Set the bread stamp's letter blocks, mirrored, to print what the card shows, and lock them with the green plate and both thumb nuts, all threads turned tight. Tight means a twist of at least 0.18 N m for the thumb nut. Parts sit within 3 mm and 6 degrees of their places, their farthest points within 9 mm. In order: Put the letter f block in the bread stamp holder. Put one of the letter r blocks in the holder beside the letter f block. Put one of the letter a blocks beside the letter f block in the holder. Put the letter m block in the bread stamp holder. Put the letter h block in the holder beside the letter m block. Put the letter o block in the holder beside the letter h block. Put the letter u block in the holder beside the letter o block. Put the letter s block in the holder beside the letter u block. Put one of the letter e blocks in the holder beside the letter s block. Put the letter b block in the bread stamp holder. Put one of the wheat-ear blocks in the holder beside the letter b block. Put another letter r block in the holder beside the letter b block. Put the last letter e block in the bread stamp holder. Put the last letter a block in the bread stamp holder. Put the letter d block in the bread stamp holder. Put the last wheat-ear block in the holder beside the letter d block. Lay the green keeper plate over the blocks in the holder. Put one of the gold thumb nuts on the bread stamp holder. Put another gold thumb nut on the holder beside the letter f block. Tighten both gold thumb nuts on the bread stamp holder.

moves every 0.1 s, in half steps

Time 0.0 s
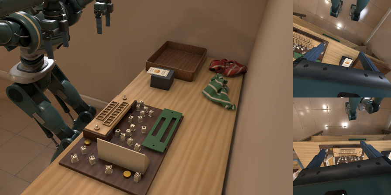C534 R424597467500600501518500598110e363561427 L457597540500600499517501598110e460556613

hold
B502498498
B508493494
B516486489
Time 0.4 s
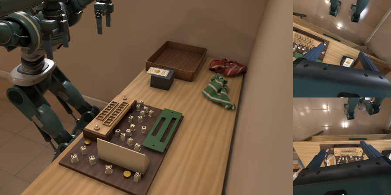C534 R425596464500600500520500598110e363561426 L459597537500600499518501598110e462556611

B523480484
B529474479
B534470475
B537467473
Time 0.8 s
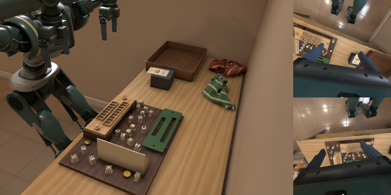C534 R429597447500600500526500597110e365561414 L468597517500600499525501597110e475556593

B539465472
B538465472
B537467473
B533471476
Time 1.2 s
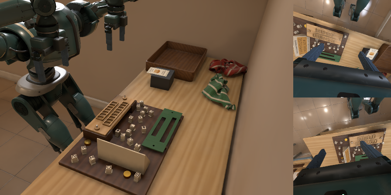C534 R434597424500600501534499594110e367561396 L478597490500600500533501594110e491556566

B528475479
B522480484
B515486489
B508493494
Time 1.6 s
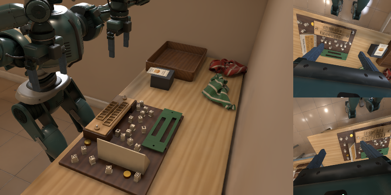C534 R435597411500600501538499592110e367562386 L482597476500600500537500593110e500556548

hold
hold
hold
hold
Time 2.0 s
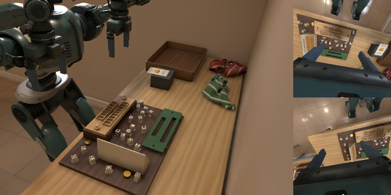C534 R435597412500600501538500592110e367561385 L482597476500600499537501593110e500556548

L502500502
L509500517
L516500538
L525500561
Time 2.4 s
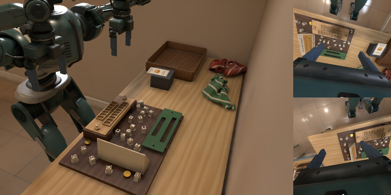C534 R435597412500600501538500592110e367561385 L485597482500600499537501593110e501557552

L533500576
L536500584
L536500584e500516585
L536498582e494516584
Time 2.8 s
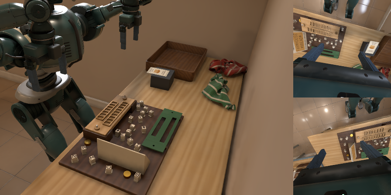C534 R435597412500600501538499592110e367561385 L492597500500600499537501593110e503561570

L536498582e491522580
L536500584e487524579
L536500584e477516580
L536498582e471510577
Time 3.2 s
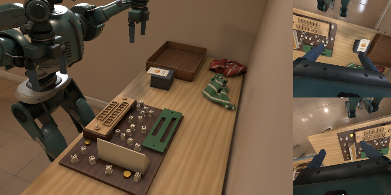C534 R435597412500600501538500592110e367562385 L500597518500600499537501593110e499565588

L536498582e470518573
L538500583e471524565
L538500579
L530498564
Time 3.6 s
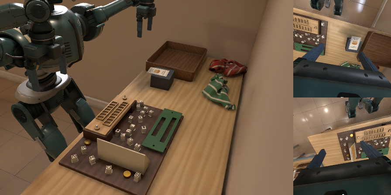C534 R435597412500600501538500592110e367562385 L507597536499600499537501593110e492570602

L519500546
L509500523
L503500508
hold
hold
